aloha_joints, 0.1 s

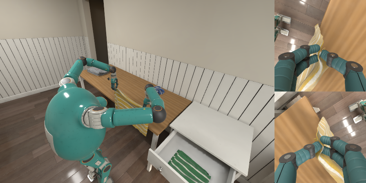R joints 86 70 -71 105 93 -86 -98, 465 -248 995, 7 -1 -100, -88 48 -7, 0, tips 0 -6 142, 12 8 145, -12 7 145. L joints 108 70 -101 104 -76 70 70, 472 243 997, 8 -1 -100, 94 32 7, 0, tips 0 8 143, 12 -8 144, -12 -9 145. Torso joints 487. Base. Camera -180 -701 1666, 63 58 -52, 70 -71 5
[1.877, 1.224, -1.760, 1.807, -1.333, 1.220, 1.215, 0.00, 0.000, 0.008, 0.143, 0.012, -0.008, 0.144, -0.012, -0.009, 0.145, 1.502, 1.218, -1.248, 1.825, 1.624, -1.497, -1.710, 0.00, 0.000, -0.006, 0.142, 0.012, 0.008, 0.145, -0.012, 0.007, 0.145, 0.487, 0.000, 0.000, 0.000]

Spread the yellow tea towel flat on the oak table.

[1.827, 1.169, -1.764, 1.728, -1.353, 1.184, 1.178, 0.00, 0.000, 0.001, 0.140, 0.012, -0.003, 0.142, -0.012, -0.004, 0.143, 1.478, 1.174, -1.275, 1.751, 1.586, -1.456, -1.747, 0.00, 0.000, 0.000, 0.140, 0.012, 0.002, 0.142, -0.012, 0.002, 0.142, 0.487, 0.000, 0.000, 0.000]
